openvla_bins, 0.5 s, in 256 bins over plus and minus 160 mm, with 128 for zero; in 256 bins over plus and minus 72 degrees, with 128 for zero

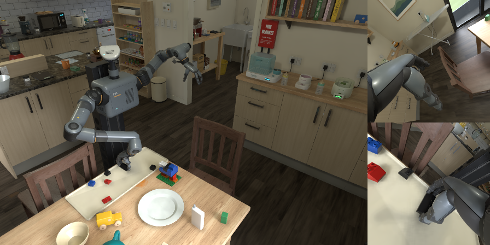R -384 284 1615, 0 86 52, -82 -30 49, 60, tips 17 9 124, 27 86 125, 6 85 125, -13 40 66. L 58 -294 1774, 1 86 52, -91 -21 36, 96, tips 17 13 122, 29 -106 123, 6 -107 125, -18 -107 121. Base. Camera 1106, 0 -85 -52

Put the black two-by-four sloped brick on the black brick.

128 114 119 128 128 128 113 130 149 121 127 115 126 128 115 125 128 128 124 128 128 128 128 128 128 255 128 128 128 128 128 128 128 128 128 128 128 128 128 128 128
